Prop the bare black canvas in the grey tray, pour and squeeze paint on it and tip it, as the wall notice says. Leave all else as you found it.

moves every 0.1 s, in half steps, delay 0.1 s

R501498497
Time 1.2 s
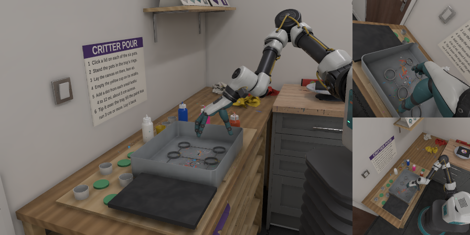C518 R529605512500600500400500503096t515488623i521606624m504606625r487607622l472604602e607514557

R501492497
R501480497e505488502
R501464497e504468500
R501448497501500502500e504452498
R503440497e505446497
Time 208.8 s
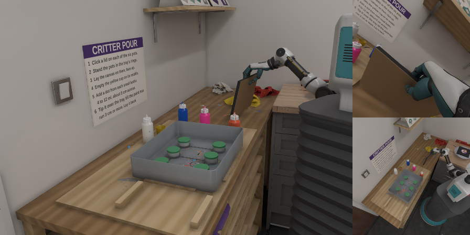C518 R593589655459589518419455537010t518536623i520563625m504561624r488560621l472560610e664589574

hold
R498492496
Rt499522490m500495497r500499500l501500500
hold
R499490494
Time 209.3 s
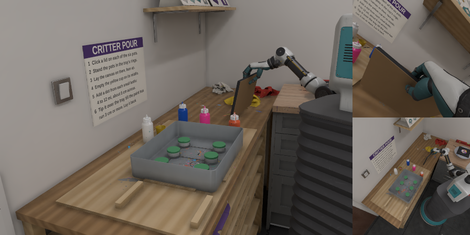C518 R592588655459589518419455537010t517536623i520562625m504561624r488560621l472561610e663589574

hold
hold
Rt499521491i500483493l500499499
hold
hold
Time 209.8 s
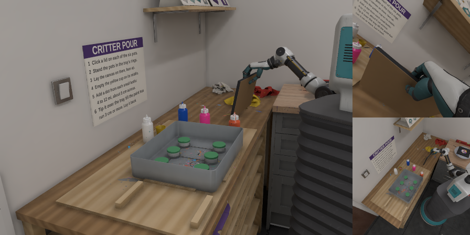C518 R592588655459589518419455537010t517536623i520562625m504561624r488560621l473561609e663589574

R500468496
R500440496
R498410496t498522491
R500398496
R500394496
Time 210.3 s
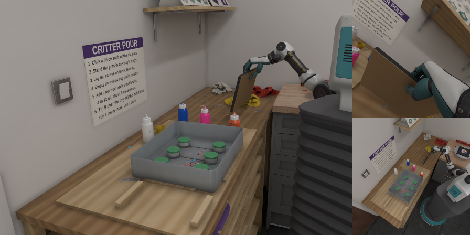C518 R592577655459589518419455537011t517536623i521562625m504561624r488560621l472561609e660585578

R500400496
R500422496
R500444496
R500468496
hold
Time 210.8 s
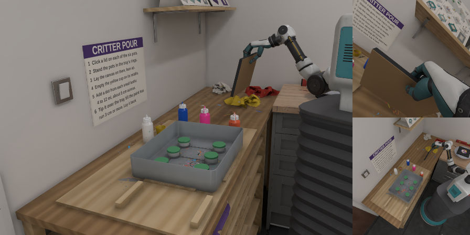C518 R592560655459589518419455537011t516535623i521561625m504561624r488560621l472561609e657578583

hold
hold
hold
hold
hold
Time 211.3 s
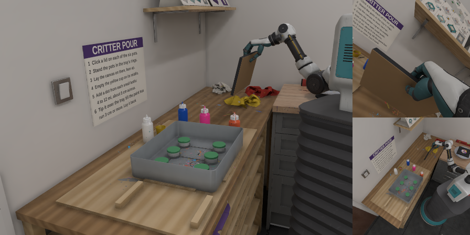C518 R592558655459589518419455537011t516535623i521561625m504561624r488560621l472561609e657578584

hold
Rt498523490l500500501 B499501500
B497504501
R502492495 B494510503
B490515504
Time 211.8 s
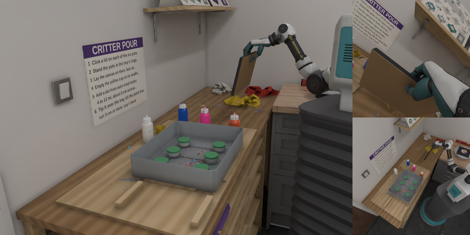C518 R592559654459589518419455537011t516535623i521561625m504561624r488560621l472562610e656578583

B487520505
B484524507
R499492494 B481529508
B478533509
B476536510
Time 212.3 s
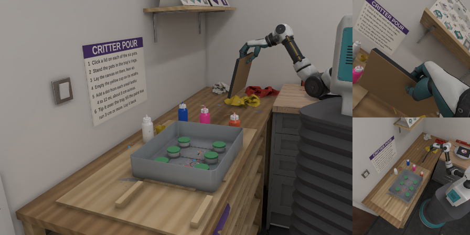C518 R582559638458589517418455535011t516535623i521561625m504561624r488561621l472562610e647578566

B474539511
B471542512
B469545512
B468547513
B468548513
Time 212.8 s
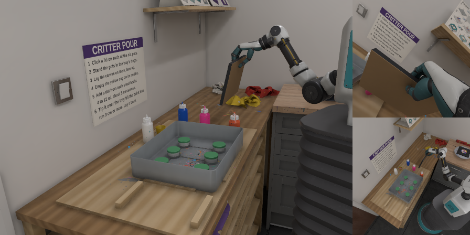C518 R568559613458589515416455531011t516535623i521561625m504561624r488561621l472562610e637578546

B467550514
B467550514
B466550514
B467549513
B468547513
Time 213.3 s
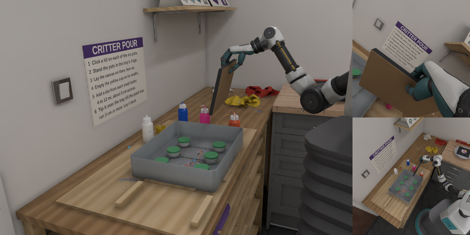C518 R551559579457589513415455527011t516535623i521561625m504561624r488561621l472562610e623578515

B469546513
B470544512
B473541511
B475538510
B477535509
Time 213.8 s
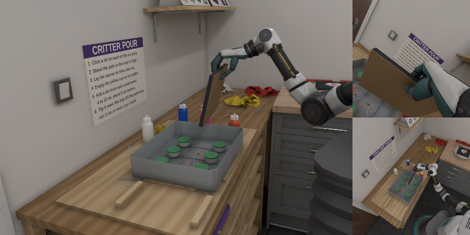C518 R536559543456589511414455523011t516535623i521561625m504561624r488561621l472562610e610578482

B479531509
B482527508
B485522506
B488517504
B492512503
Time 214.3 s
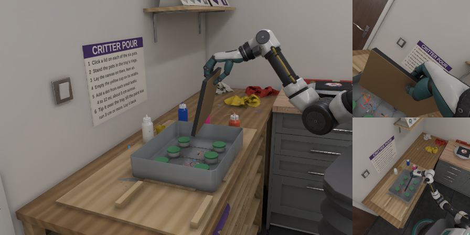C518 R528558525456589510413455520011t516535623i521561625m504561624r488561621l472562610e606578468

B495508502
hold
hold
hold
hold
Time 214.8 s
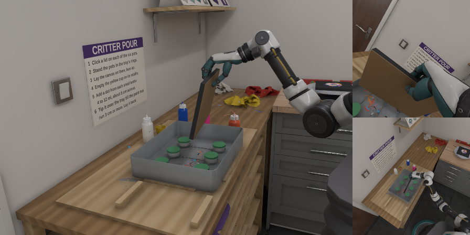C518 R527559520456589510413455520011t516535623i521561625m504561624r488561621l472562610e604578463

hold
R497494495
R482506504
R465522516500502500500
R445538529502504499500
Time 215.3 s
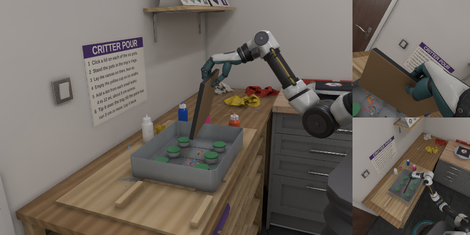C518 R525560521456589510413455520011t516535623i521561625m504561624r488561621l472562610e603577463

R432550538503506501500
R422556540503506501500
R420556541503506501500
R425552539
R434544534503504503500
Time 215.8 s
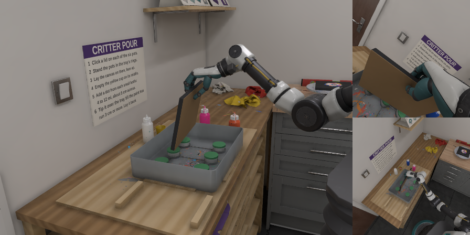C518 R506576532458590512413456523011t515535623i521561625m504561624r488561621l472562610e592568462

R452532524503504503500
R467518515503504501500
R485504507i500483493r500499500l501499499
R496492500
hold
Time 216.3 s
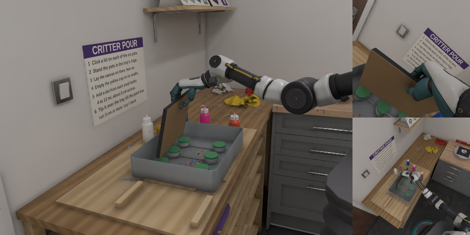C518 R497584537458590513414456525011t515535623i521561625m504561624r488561621l472562610e587559463

hold
hold
hold
hold
hold
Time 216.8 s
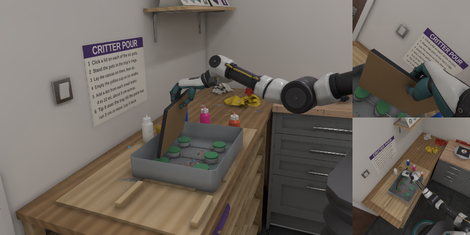C518 R496583537458590514414456525011t515535623i522561625m504561624r488561622l473562609e587559463

hold
R500502496498508501500
R500514496495516498500
R499520494495516498500
R499514494497510499500
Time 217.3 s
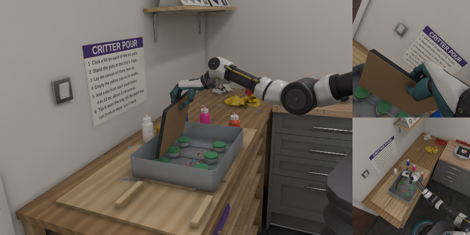C518 R496585537459590514415457530011t515535623i522561625m504561624r488561622l473563609e586560462

R502510495
R505506496t500524490i498484493r501498500
R514502492502500504500
R526500486504500509500
R545508477509500516500
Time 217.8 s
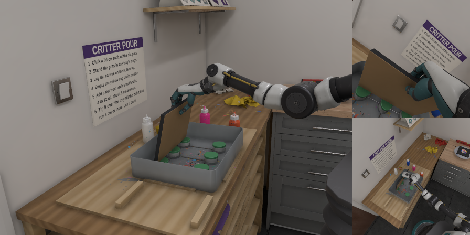C518 R497589537460590515416457534011t515535623i521561624m504561624r488561622l473562609e587563461

R557516472512500521500r500497499l500499500
R566526466514500526500
R567536465515500533500
R567548465517502536500t501524490l500498500
R564554466517504536500
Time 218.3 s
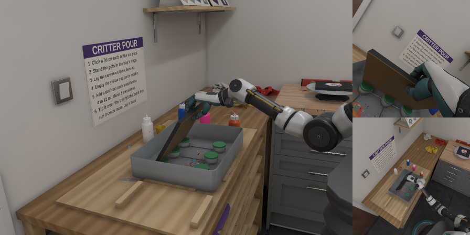C518 R510595531443579523427439529010t515534623i521560624m504560623r488560622l472561609e603586452

R557560470514504531500
R549566473511504524500
R535562480506504513500t502526489m500497500
R523556487501504502500
R510548493495502494500
